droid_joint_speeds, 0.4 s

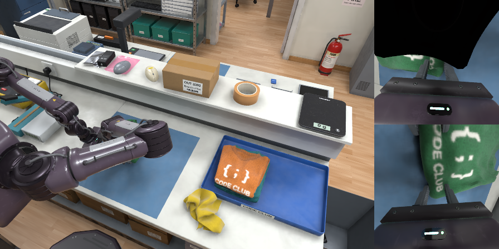R joints 93 46 -122 117 -53 -29 63, 447 -179 22, 34 0 -94, 94 2 34, 40. L joints 90 15 -119 104 -42 -24 80, 444 -56 24, 33 -30 -90, -94 -2 -34, 39. Torso joints 784. Base. Camera -108 -712 975, 64 28 -72, 40 -92 -1

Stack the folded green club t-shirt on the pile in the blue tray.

[0.00, 0.00, 0.01, -0.01, 0.00, 0.01, -0.01, 0.72, 0.00, 0.01, 0.01, -0.02, 0.01, 0.02, -0.02, 0.83, 0.001, 0.000, 0.000, 0.000]
